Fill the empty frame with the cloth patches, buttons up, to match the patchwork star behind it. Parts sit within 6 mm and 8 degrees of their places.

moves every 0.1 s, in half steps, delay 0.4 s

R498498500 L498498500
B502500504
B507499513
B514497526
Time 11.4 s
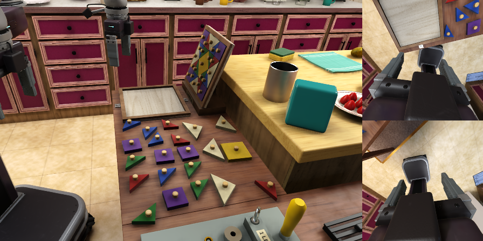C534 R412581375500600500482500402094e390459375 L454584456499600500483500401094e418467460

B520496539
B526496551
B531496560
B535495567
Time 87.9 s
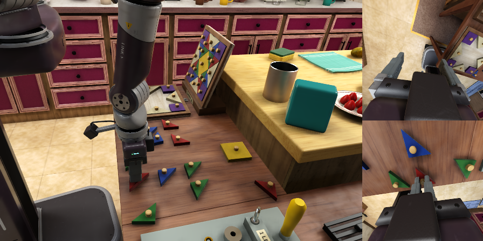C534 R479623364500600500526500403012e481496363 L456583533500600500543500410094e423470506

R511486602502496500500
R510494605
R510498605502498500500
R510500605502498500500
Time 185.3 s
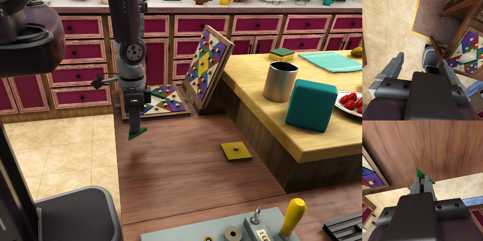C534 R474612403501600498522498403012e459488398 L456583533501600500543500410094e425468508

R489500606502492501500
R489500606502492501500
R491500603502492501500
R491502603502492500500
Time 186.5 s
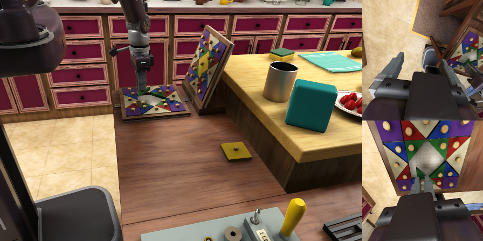C534 R469614470500600499538499408012e449499438 L456584534501600500543500410094e425468508

hold
hold
R497512497
R498524499500502500500
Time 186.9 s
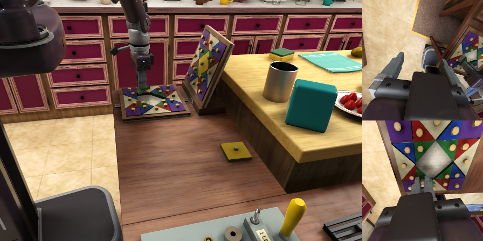C534 R468615472501600499539499408012e449500439 L456583533501600500543500410094e425468508

R500528498
R500522498502500500500
R496516499
R494512500
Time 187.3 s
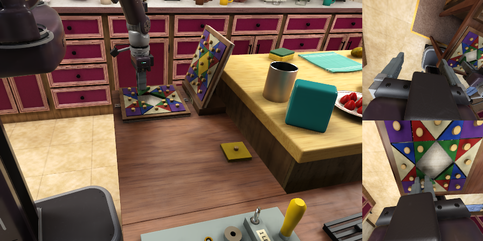C534 R468617472501600499538499408012e449501439 L456584534501600500543500410094e425468508

R496506499
R498502499
hold
hold
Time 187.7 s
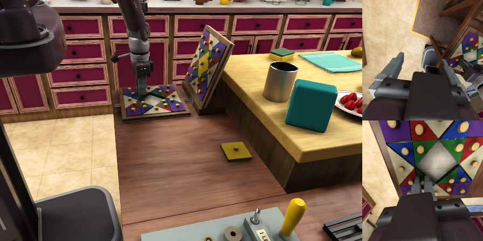C534 R468622473501600499538499407012e450506441 L456584534501600500543500410094e425468508

R498500499500500500510
R498500499500500500506
hold
hold
R500484498
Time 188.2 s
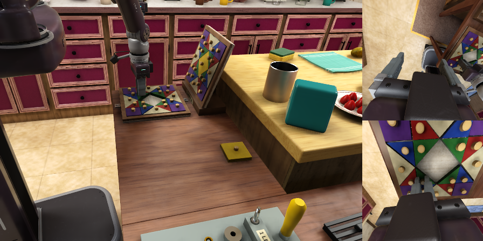C534 R468622473501600500538499407012e450506441 L456584533501600500543500410094e425468508

R501462498
R510458489
R524472473
R543486456
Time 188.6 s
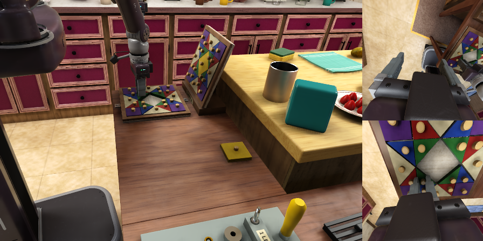C534 R467622473501600499538499407018e450507441 L456584534501600500543500410094e425468508

R561494439
R569498431500498500508
R573500428
R573498428
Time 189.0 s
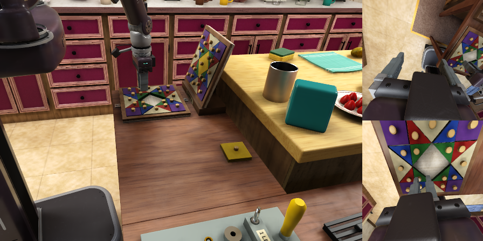C534 R471615469501600500538499407018e451500438 L455584534501600500543500410094e425468508

R573498428
R573500428498498499500e540510453 Le502502500
R573500428
R573498428
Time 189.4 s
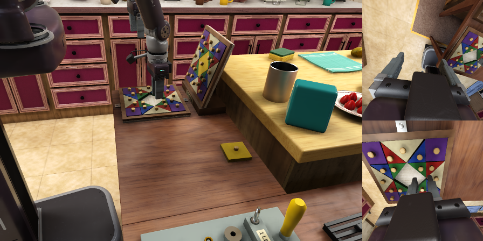C534 R487615455500600500539500408026e460499430 L456584533501600500543500410094e425468508

R573498428500498498500
R573500428
R575500428
R573498428
